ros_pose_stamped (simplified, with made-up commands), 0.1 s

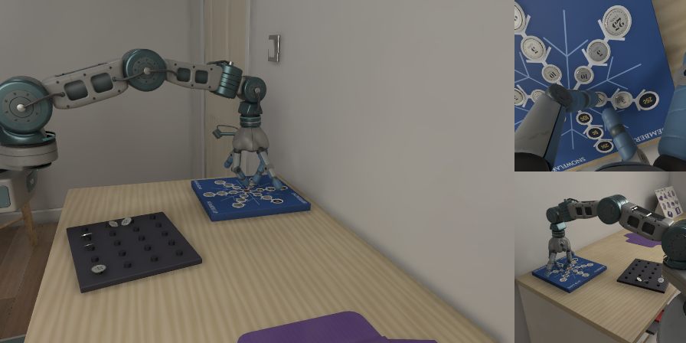R 740 -70 43, 4 0 -100, 97 25 4, 14, tips 0 -16 157, 124 0 138, 0 17 158, -124 0 138. Base. Camera 321 -1077 403, 38 88 -29, 92 -39 3
pose: {position: {x: 0.7398, y: -0.0697, z: 0.0430}, orientation: {x: 0.611, y: 0.792, z: 0.013, w: 0.013}}
gripper: {position: 0.0136}
thumb: {thumb_x: 0.0000, thumb_y: -0.0160, thumb_z: 0.1575}
index: {index_x: 0.1237, index_y: 0.0000, index_z: 0.1383}
middle: {middle_x: 0.0000, middle_y: 0.0166, middle_z: 0.1576}
ring: {ring_x: -0.1239, ring_y: 0.0000, ring_z: 0.1382}
base: {forward: 0.0000, left: 0.0000, turn_left: 0.000}

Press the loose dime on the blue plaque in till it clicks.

pose: {position: {x: 0.7491, y: -0.0669, z: 0.0429}, orientation: {x: 0.610, y: 0.791, z: 0.037, w: 0.030}}
gripper: {position: 0.0133}
thumb: {thumb_x: 0.0000, thumb_y: -0.0158, thumb_z: 0.1575}
index: {index_x: 0.1241, index_y: 0.0000, index_z: 0.1380}
middle: {middle_x: 0.0000, middle_y: 0.0162, middle_z: 0.1576}
ring: {ring_x: -0.1245, ring_y: 0.0000, ring_z: 0.1381}
base: {forward: 0.0001, left: 0.0000, turn_left: 0.000}
